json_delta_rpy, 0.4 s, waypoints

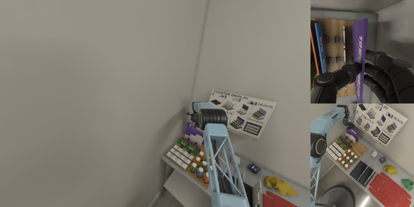R 996 -80 208, 17 -15 -97, 80 -56 23, 0, tips 0 -12 175, 30 10 178, 0 10 178, -30 10 178. Base. Camera 31 218 952, 88 14 -46, 16 -99 0

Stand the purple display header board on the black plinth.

{"arm": {"position": {"x": -0.4, "y": -3.5, "z": 29.6}, "rotation": {"roll": 2.5, "pitch": 0.9, "yaw": -0.4}, "thumb": {"thumb_x": 0.0, "thumb_y": 22.6, "thumb_z": -11.5}, "index": {"index_x": 0.0, "index_y": -12.4, "index_z": -4.9}, "middle": {"middle_x": 0.0, "middle_y": -9.8, "middle_z": -4.5}, "ring": {"ring_x": 0.0, "ring_y": -12.0, "ring_z": -5.1}}}
